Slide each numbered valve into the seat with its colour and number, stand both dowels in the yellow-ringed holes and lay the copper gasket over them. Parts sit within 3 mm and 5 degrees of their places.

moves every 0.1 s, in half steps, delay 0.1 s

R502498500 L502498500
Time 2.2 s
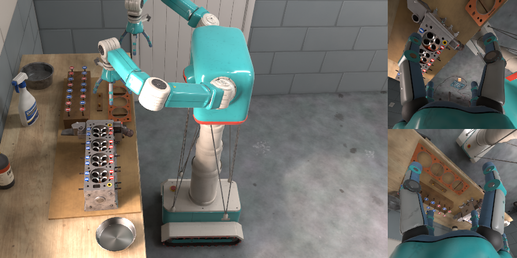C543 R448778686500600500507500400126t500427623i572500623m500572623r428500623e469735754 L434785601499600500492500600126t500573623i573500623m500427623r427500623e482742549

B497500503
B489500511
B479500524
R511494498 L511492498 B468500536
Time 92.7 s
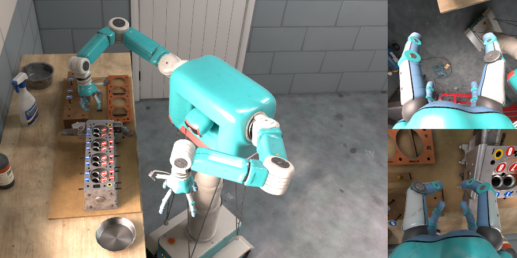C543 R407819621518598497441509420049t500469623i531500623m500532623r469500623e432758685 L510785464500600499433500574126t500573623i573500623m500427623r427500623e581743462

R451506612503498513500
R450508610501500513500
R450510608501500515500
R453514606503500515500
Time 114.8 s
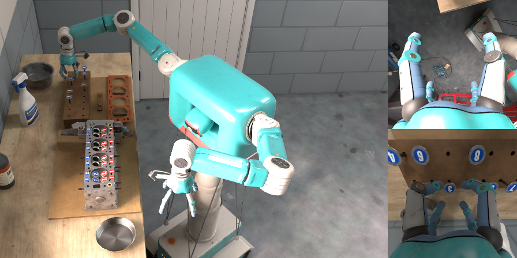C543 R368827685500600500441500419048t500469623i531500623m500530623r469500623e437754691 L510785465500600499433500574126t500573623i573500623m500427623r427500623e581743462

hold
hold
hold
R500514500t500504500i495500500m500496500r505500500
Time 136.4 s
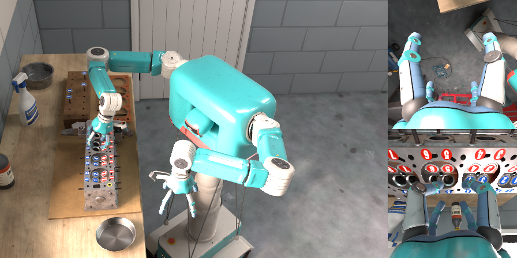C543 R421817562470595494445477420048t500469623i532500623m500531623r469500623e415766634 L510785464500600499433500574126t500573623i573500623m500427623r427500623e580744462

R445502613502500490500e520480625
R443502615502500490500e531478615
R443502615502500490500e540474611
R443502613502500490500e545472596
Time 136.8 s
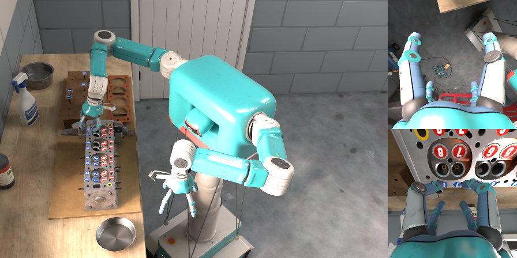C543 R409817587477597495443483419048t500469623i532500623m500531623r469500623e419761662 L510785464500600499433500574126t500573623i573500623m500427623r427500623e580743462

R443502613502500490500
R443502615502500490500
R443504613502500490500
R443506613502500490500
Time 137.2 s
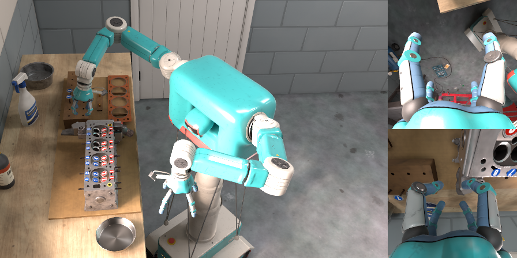C543 R396819612485599497442488419048t500469623i531500623m500531623r469500623e429755681 L510785464500600499433500574126t500573623i573500623m500427623r427500623e580744462

R445508613502500490500
R445508613504500491500
R443508615504500491500
R444512611502500492500
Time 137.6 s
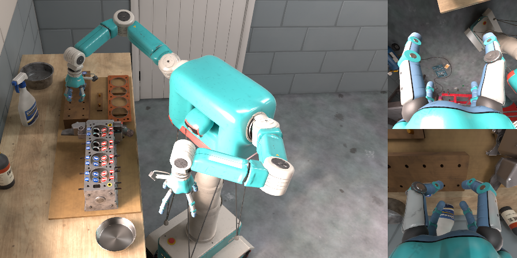C543 R384821637493600498441494419048t500469623i531500623m500531623r469500623e436752689 L510785464499600499433500574126t500573623i573500623m500427623r427500623e580744462

R446518607502500492500
R456524589502500492500
R475534552
R491536523
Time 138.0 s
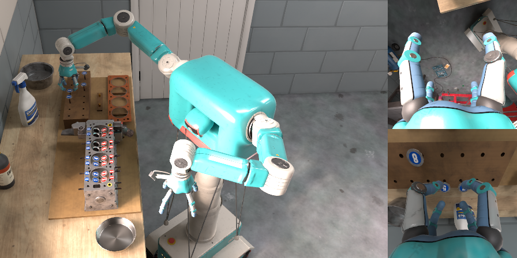C543 R373825659500600499441499420048t500469623i531500623m500531623r469500623e436753689 L510785465499600499433500574126t500573623i573500623m500427623r427500623e580744462

R499518506
hold
hold
hold
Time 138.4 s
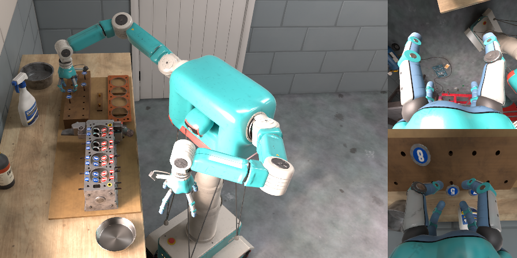C543 R371829662500600500441500419048t500469623i531500623m500531623r469500623e435755689 L510785464500600499433500574126t500573623i573500623m500427623r427500623e580744462

R502514498t500505500i494500500m500496500r505500500
R502530498
R502534500t500505500i494500500m500496500r506500500
R500526502t500505500i494500500m500496500r506500500
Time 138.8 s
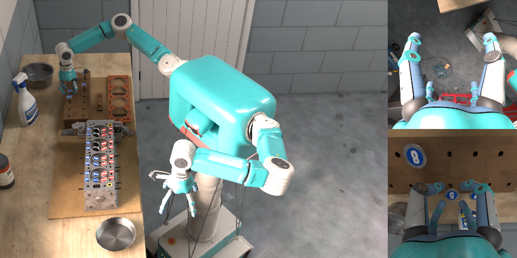C543 R371834662500600500441500419041t500473623i527500624m500528623r473500623e435756688 L510785464500600499433500574126t500573623i573500623m500427623r427500623e580744462

R500516500t500505500i494500500m500496500r506500500
R502506500t500505500i494500500m500496500r506500500
Rt500505500i494500499m500496500r506500499
Rt500505500i494500499m500496500r506500499
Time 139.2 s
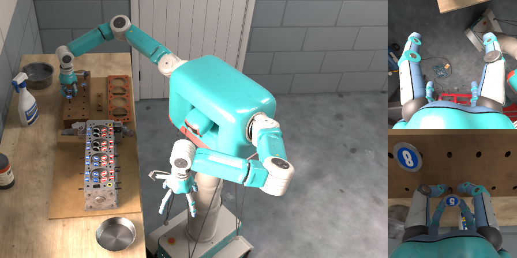C543 R371837662500600500441500419032t500479623i521500624m500524623r479500623e434758688 L510785464500600499433500574126t500573623i573500623m500427623r427500623e580744462

Rt500505500i494500500m500496500r505500500
Rt500505500i495500500m500495500r505500500
R502494500t500505500i495500500m500495500r504500500
R502486500t500505500i494500500m500495500r505500500
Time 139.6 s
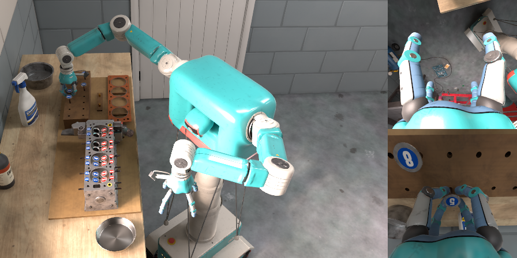C543 R371837662500600500441500419021t500485623i515500623m500519623r485500623e434758688 L510785464500600499433500574126t500573623i573500623m500427623r427500623e580744462

R500462500t500505500i495500500m500495500r505500500
R502436500t500505500i495500500m500495500r505500500
R502410500t500499500i494500500m500495500r500500499
R502394498t500498500i494500500m500499500
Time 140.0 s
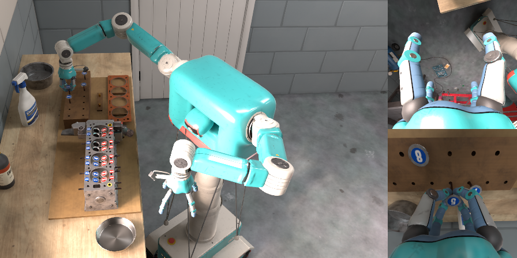C543 R371828661500600500441500419011t500490623i510500624m500515624r489500624e435755689 L510785464500600499433500574126t500573623i573500623m500427623r427500623e580744462

R511386486i494500500r498500500
R524390466499500504500t500508497i491500494m500491495r510500496
R542422435498500508500t500515493i484500488m500482490r520500490
R559456408498500510500t500518490i479500482m500477485r526500484
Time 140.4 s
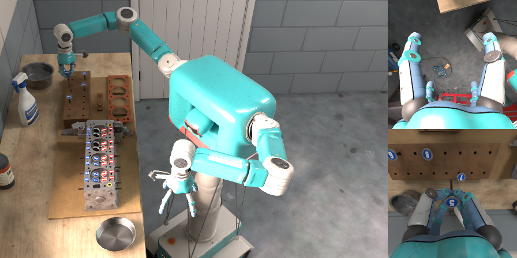C543 R375805656497600499441498420006t500491623i504500623m500511622r489500623e439749690 L510785464500600499433500574126t500573623i573500623m500427623r427500623e580744462

R563478395498500510500m500481487
R566488391496500511500i480500485m500482488
R566494391496498511500
R566494393496500509500
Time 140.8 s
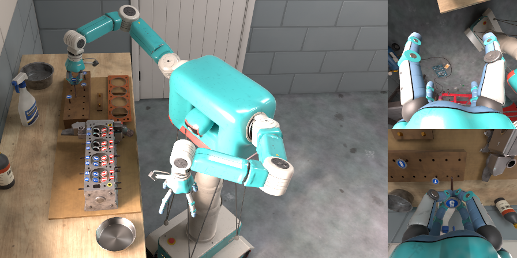C543 R388801633489599497441491419001t500493622i504500622m500508621r491500622e440747691 L510785464500600499433500574126t500573623i573500623m500427623r427500623e580744462

R566492393496500509500e464510466
R568492392496500511500t500514491
R568492392496500511500
R568494394496500509500m501483489
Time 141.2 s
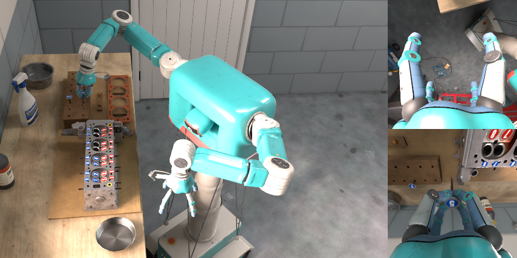C543 R403800609480598495443484419001t500493622i504500622m500508621r491500622e433750683 L510785464500600499433500574126t500573623i573500623m500427623r427500623e580743462

R566492393496500511500m501483489
R568492392496500511500m501483489
R570494392496500511500m501483489
R569494396496500511500m501483489
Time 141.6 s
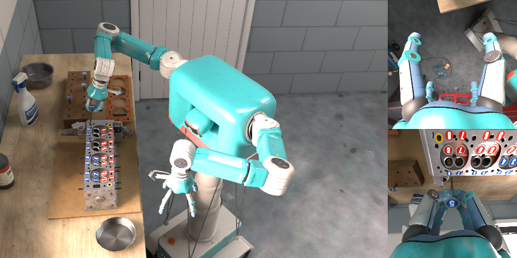C543 R417799585472596492445477420001t500493622i504500622m500508621r491500622e421755664 L510785464500600499433500574126t500573623i573500623m500427623r427500623e580744462

R567498400496500509500i481500486m501483489e480504373
R559506408496500509500m501483489
R531522439m501483489
R505534475m501483489
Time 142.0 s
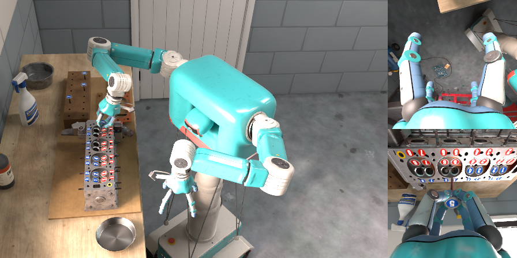C543 R430800564465593489447471420001t500493622i505500622m500508621r491500622e416757636 L510785464500600499433500574126t500573623i573500623m500427623r427500623e581743462

R495524497m502483489
Rm502483489
R502498502t501514490m502483489
R502498502500500502500m502483489
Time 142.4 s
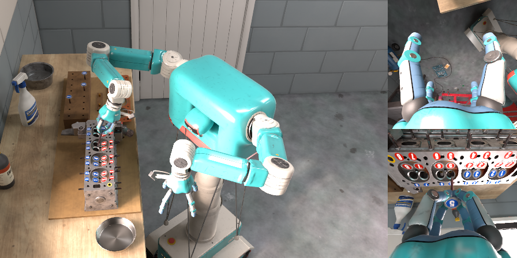C543 R429804562465593489447470420001t500493622i505500622m500508621r491500622e416760632 L510785464500600499433500574126t500573623i573500623m500427623r427500623e581743462

Rm502483489
Rt501514491i479500485m502483489r523499484
R502498500t501514491m502483489r523499484
R500504498505502503500t501514491m502483489r523499484
R498516498509504506500i479500484m502483489r523499484
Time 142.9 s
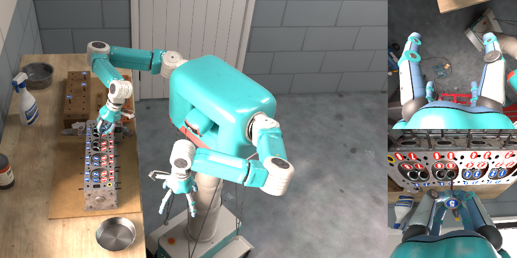C543 R429805562464593489447470421001t500493621i505500622m500508621r491500622e416760633 L510785464500600499433500574126t500573623i573500623m500427623r427500623e580743462

R495528497507502506500m502483489r523499484
R490538498m502483489r523499484
R486542499m502483490r523499484
R486542499m502483490r523499484
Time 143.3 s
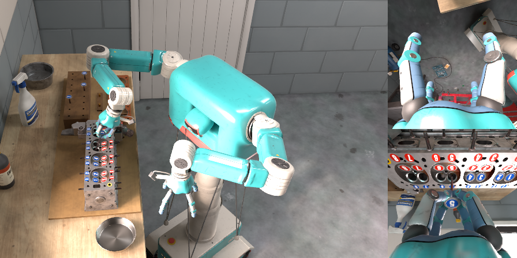C543 R428811562461592494447472420001t500493621i505500622m500508621r491500622e416763629 L510785464500600499433500574126t500573623i573500623m500427623r427500623e580743462

R488542499m502483490r523499484
R488538499m502483489r523499484
R494522501m502483489r523499484
Rm502483489r523499484
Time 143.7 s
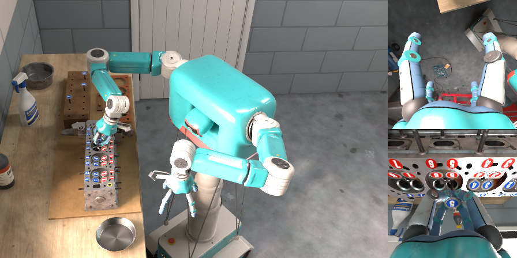C543 R424821561461592494447472420001t500493621i505500622m500508621r491500622e415768630 L510785464500600499433500574126t500573623i573500623m500427623r427500623e581743462

R502498500m502483490
Rm502484490
R502498502502502500500t500511493i483500488m501487492r518499489
R502500502t500504498i494500497m501495498r507500497
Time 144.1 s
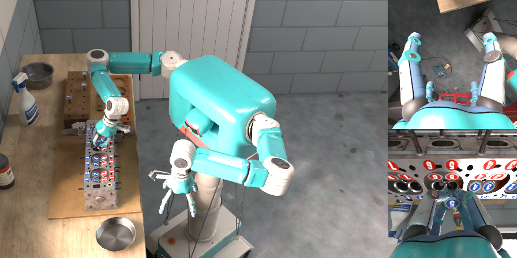C543 R424822561461592494447472420001t500493621i505500622m500508621r491500622e415769630 L510785464500600499433500574126t500573623i573500623m500427623r427500623e581743462

R500502500t500499500i501500500m500501500r499500500
R500502502t500498500i502500500m500502500r498500500
R500500502t500497499i503500499m500503499r497500499
R500500502t500497499i504500499m500504499r496500499
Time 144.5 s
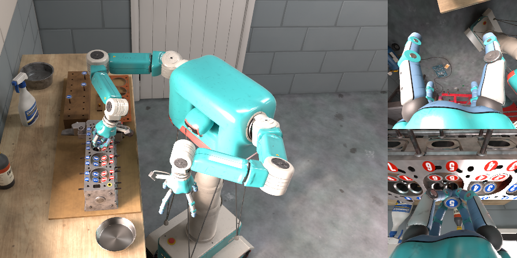C543 R424823561461592495446473420006t500490622i507500622m500510622r489500623e415769630 L510785464500600499433500574126t500573623i573500623m500427623r427500623e581743462

R500500500t500488501i515500501m500514501r487500500
R500500500t500481502i523500502m500521502r481500501
R502496502t500483501r484500501
R504474509m500511501
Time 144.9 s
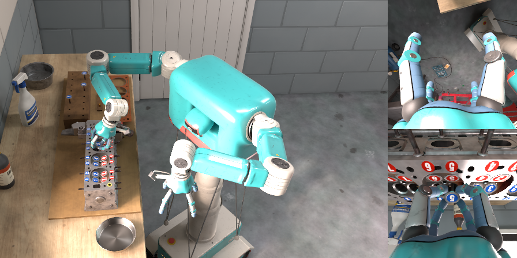C543 R424823561461592495446473420035t500476623i522500623m500524623r476500623e415770630 L510785464500600499433500574126t500573623i573500623m500427623r427500623e581743462

R501454523i506500500m500504500
R483464562499500496500t500498500m500501500e499470573
R462484600500500490500e505470620
R450498618503500488500
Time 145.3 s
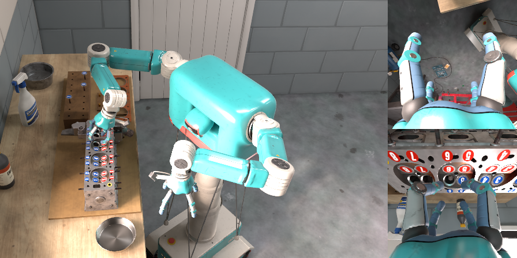C543 R421817570463593495446474420048t500469623i531500623m500531623r469500623e415765637 L510785464500600499433500574126t500573623i573500623m500427623r427500623e581743462

R450502620502500490500
R452504621502500490500
R453504623500500490500
R455504625500500490500
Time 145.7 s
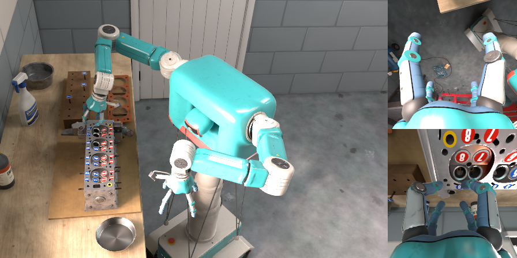C543 R410818597471596496444479420049t500469623i531500623m500531623r469500623e421760667 L510785464500600499433500574126t500573623i573500623m500427623r427500623e580744462

R457502624502500490500
R459502624502500490500
R461504625502500490500
R465504625502500490500
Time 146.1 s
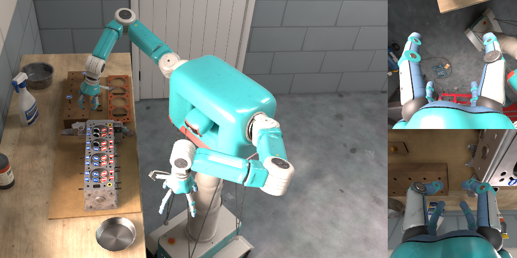C543 R401819624478598497442484420049t500469623i531500623m500531623r469500623e437750689 L510785464500600499433500574126t500573623i573500623m500427623r427500623e580744462

R466504628502500490500
R466504628502500490500
R469504626502498490500e539484521
R469506626502498490500
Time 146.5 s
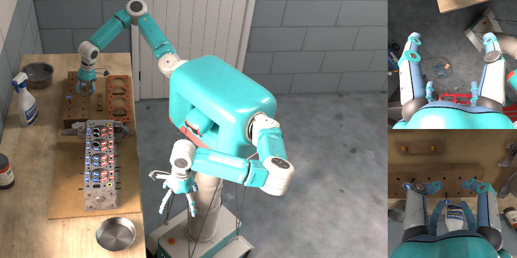C543 R394821651486599498441490420049t500469623i531500623m500531623r469500623e450742697 L510785464500600499433500574126t500573623i573500623m500427623r427500623e580744462

R469504626502500490500
R471504627502500490500
R471506627502500490500
R470510622502498490500
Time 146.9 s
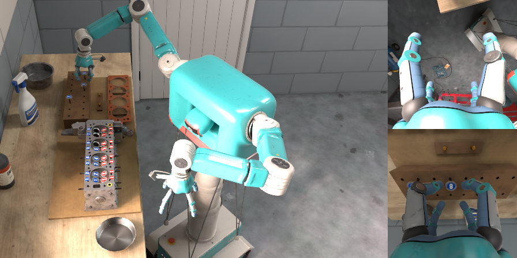C543 R387822679494600498441495420049t500469623i531500623m500531623r469500623e454741699 L510785464499600499433500574126t500573623i573500623m500427623r427500623e581744462

R472516611502498490500
R482530574
R492538535502500498500
R497524512
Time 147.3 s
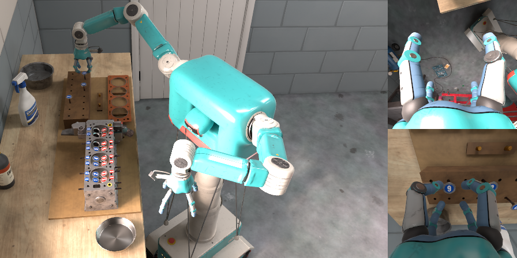C543 R382827699500600499441499419049t500469623i531500623m500531623r469500623e449745698 L510785465500600499433500574126t500573623i573500623m500427623r427500623e581744462

R499506504
hold
R502498500
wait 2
R500512500t500504500i494500500m500496500r505500500
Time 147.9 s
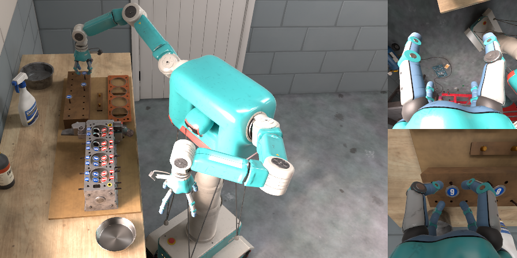C543 R382830700500600500441500419049t500469623i531500623m500531623r469500623e448746697 L510785464500600499433500574126t500573623i573500623m500427623r427500623e581744462

R502528500
R502530500t500505500m500495500
R502524500t500504500i494500500m500495500r505500500
R502514500t500504500i494500500m500496500r505500500
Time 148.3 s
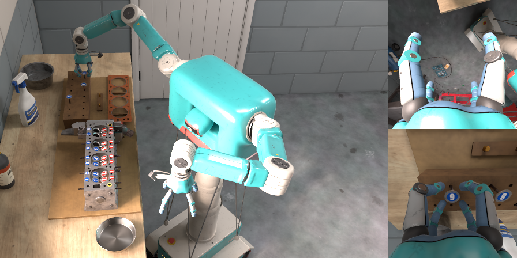C543 R382834700500600500441500419041t500473623i526500623m500528623r473500623e446747696 L510785465500600499433500574126t500573623i573500623m500427623r427500623e580744462

R500506500t500504500i494500500m500495500r505500500
Rt500504500i494500500m500495500r505500500
Rt500504500i494500500r505500500
Rt500504500i494500500m500495500r505500500
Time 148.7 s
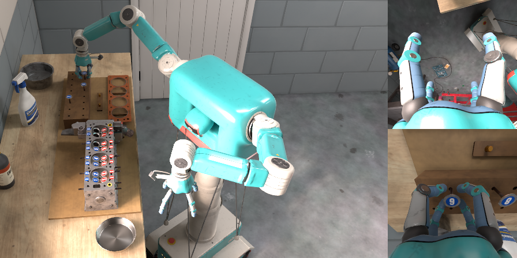C543 R382837700500600500441500419031t500478623i520500624m500523623r478500623e445748696 L510785464500600499433500574126t500573623i573500623m500427623r427500623e580744462

Rt500504500i494500499m500495500r505500500
R502494500t500504500i494500499m500495500r505500500
R502486500t500504500i494500500m500495500r505500500
R500462500t500504500i495500500m500495500r505500500
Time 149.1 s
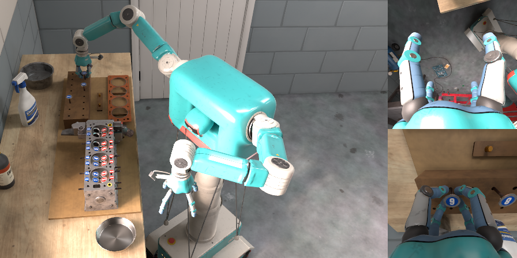C543 R382837700500600500441500419021t500482623i513500623m500517623r484500623e445748696 L510785464500600499433500574126t500573623i573500623m500427623r427500623e580744462

R500436500t500505500i495500500m500495500r505500500
R502412502t500505500i499500499m500495500r500500499
R504394501t500505500m500495500
R507386485t500500499m500494500
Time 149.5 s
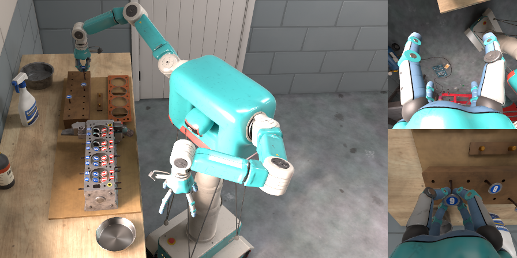C543 R382824699500600500441500419012t500487623i509500624m500513624r488500624e449744698 L510785464500600499433500574126t500573623i573500623m500427623r427500623e580744462

R510394461500500502500t500503498i494500498m500494497r506500498
R517422428499500506500t500509495i485500492m500486491r516500493e530484511
R526456399496500507500t500516491i478500486m500480485r523500487
R529480385496500507500i480500485m500481486r521500486
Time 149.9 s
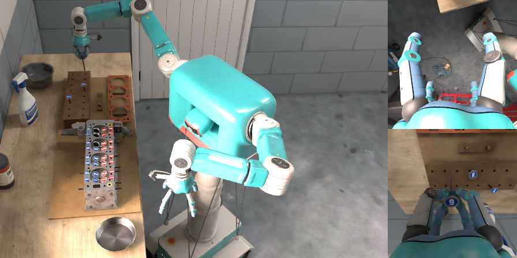C543 R384803691497600500441498419003t500490622i506500622m500507622r490500622e456739700 L510785464500600499433500574126t500573623i573500623m500427623r427500623e580744462

R530490382496500509500i480500486m500483488
R530494380496500509500
R530494380496500509500
R530496382496500507500r521500486
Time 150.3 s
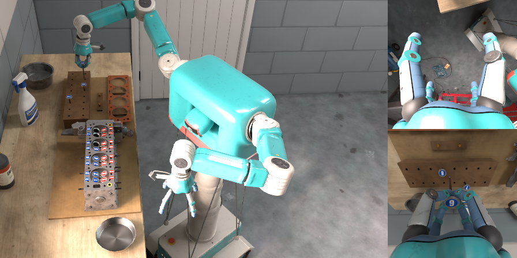C543 R390801665490600498441492419001t500492621i505500621m500506621r491500621e458738700 L510785464500600499433500574126t500573623i573500623m500427623r427500623e580744462

R530494380496498507500
R530494380496500509500
R530494382496500509500
R533494382496500507500
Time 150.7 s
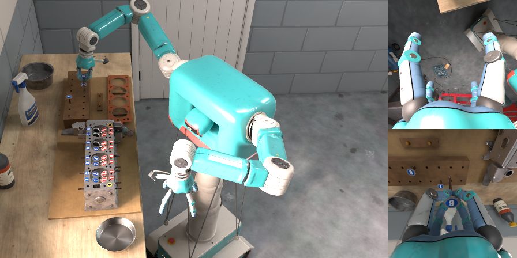C543 R396800638484599495442487419001t500492621i505500621m500506621r491500621e451741697 L510785464500600499433500574126t500573623i573500623m500427623r427500623e580744462

R537494383496500507500
R541494386496500509500m500484490
R547494387496500509500e426536425
R552494391496500509500e431530412
